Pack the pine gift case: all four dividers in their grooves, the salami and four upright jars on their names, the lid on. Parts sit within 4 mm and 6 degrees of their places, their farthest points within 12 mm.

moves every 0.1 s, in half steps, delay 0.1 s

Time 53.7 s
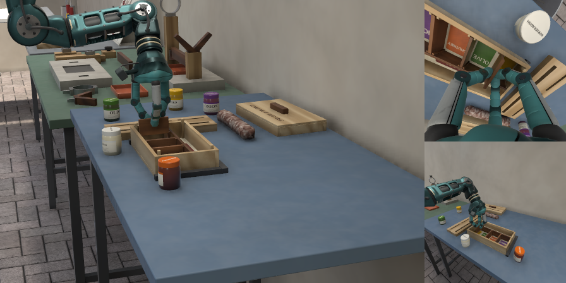C517 R463610651500600497470502595000t500487652i505503650m495503651e395553651

hold
R499508498
R499514498499498503500
R499522498
R500528500
R499532498
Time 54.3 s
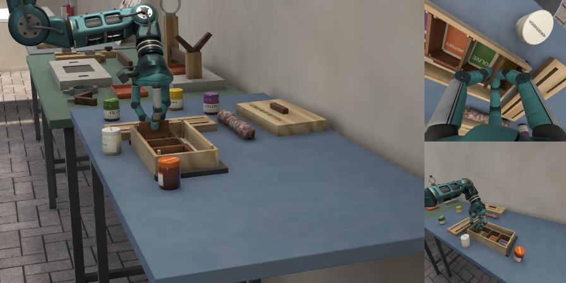C517 R463612651499600497469502595000t500487652i505503650m495503651e395553651

R499530498
R497526499
R497522499
R499514498
R499510498
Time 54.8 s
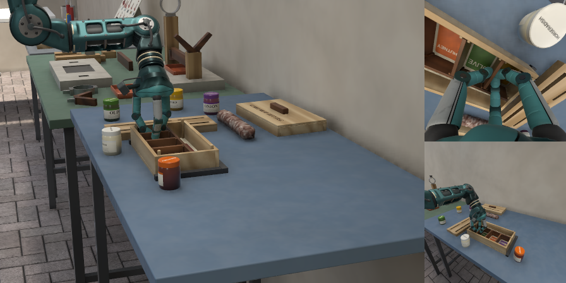C517 R463619651499600497469503595000t500487652i505503650m495503650e396553651

R499506498
R499504498
hold
hold
R499502498t500517491i482490487m518489486
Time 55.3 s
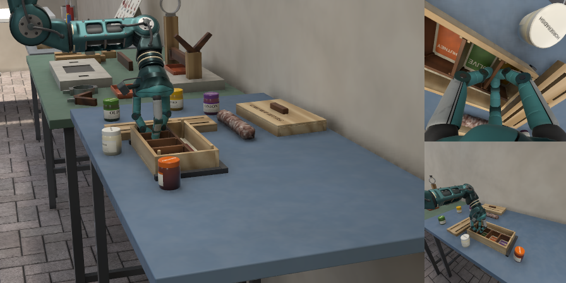C517 R463618651499600497469502595000t500487652i505503650m495503651e395553651

Rt500501500i499500500m501500500
R501500497t500499500i501500500m499500500
Rt500499500i501501500m499501500
R500500496t500499499i501501499m499501499
R500496496t500498499i502501499m499501499
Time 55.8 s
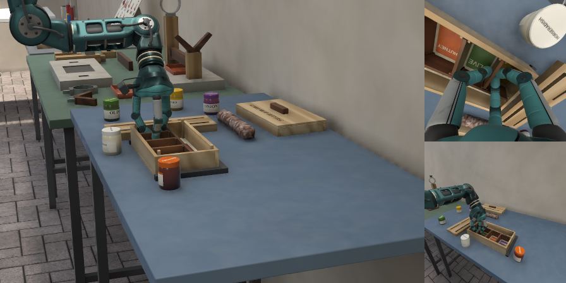C517 R463618651499600497469502595005t500484653i507504651m493504652e396553651

R501490497t500498499
R501482497t500499500
R500468500t500501500m500500499
R498458501t500502500
R499464503t500501500i501501501m497501500
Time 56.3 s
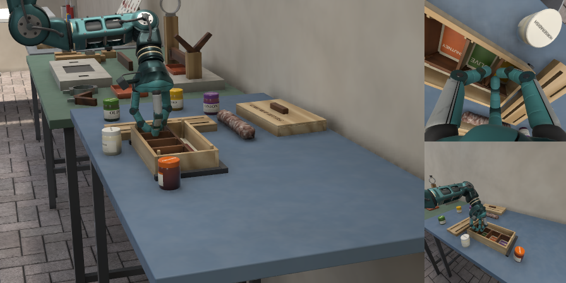C517 R463614650499600497469502595009t500483652i509505650m491505651e395553651

R501474502i503502502m496502502
R501484502i504502502m496502502
R500492500m497502502
Ri502501501
Ri502501501
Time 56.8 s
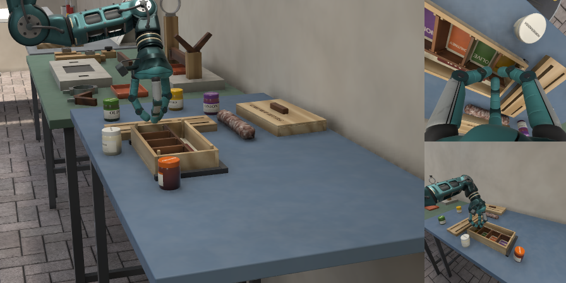C517 R463608651499600497469502595014t500484652i513507652m487507652e395553651

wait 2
R501498502
Re500506500
Re500516500
Re500522500
R500498500e503528501
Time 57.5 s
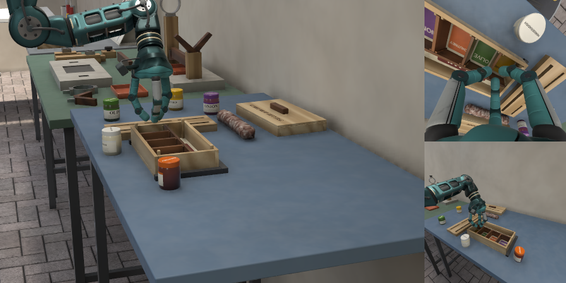C517 R463607651499600497469502595016t500484652i514508652m486508653e395555651

Re504532500
Re505536502
Re507538501
Re508540503
Re510538502
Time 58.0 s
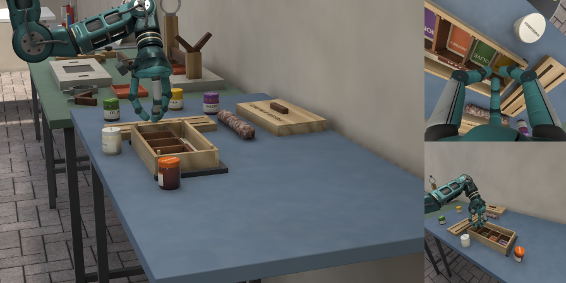C517 R463607651499600497469502595016t500484652i514508652m486508653e396564652

Re511536503
R502500499e511534503
Re510530502
R500502500e508522503
Re505516502
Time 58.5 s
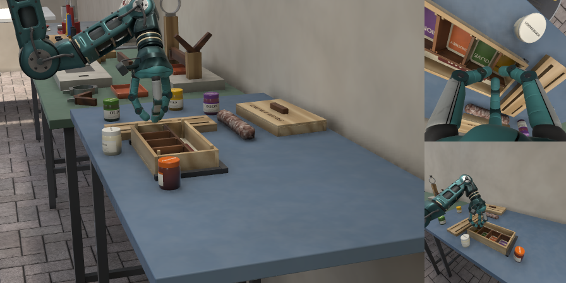C517 R463607651499600497469502595016t500484652i514508652m486508653e399573652

hold
hold
hold
hold
R510500506t500496500i503502500m496502500
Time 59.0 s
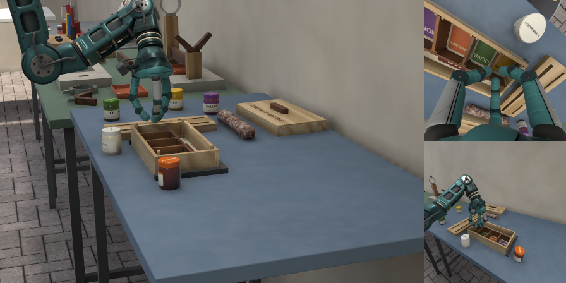C517 R463607651499600497469502595016t500484652i514508652m486508653e400575653

R524500512500498500500t500490500i508505500m491505500
R549500524502490499500t500485500i513507500m487508500
R571502535502482499500t500483500i515509500m485509500
R583502542502478499500t500483500i516509500m484509500
R591500545502474499500t500487500i512507500m488507500
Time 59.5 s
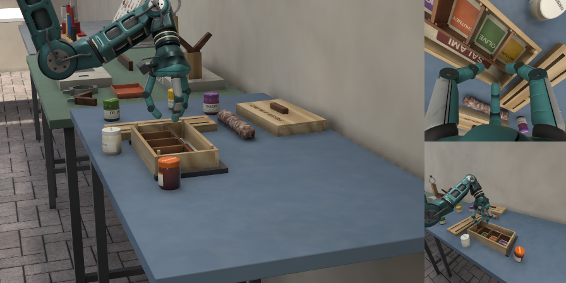C517 R476608657499600498460502592049t500466652i528516652m472516653e408574655

R595500547502472499500
R595500547502472499500
R592500546502472499500
R592502546504472498500
R592506546504472498500
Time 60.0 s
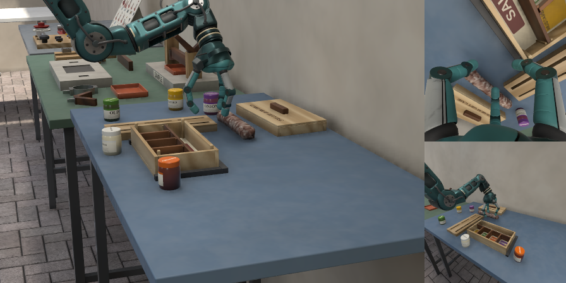C517 R501608670499600499438500578071t500456652i538522652m463522653e428565663

R586510543502476499500
R570516533501484497500
R548518522501492497500
R524516512
R507510505
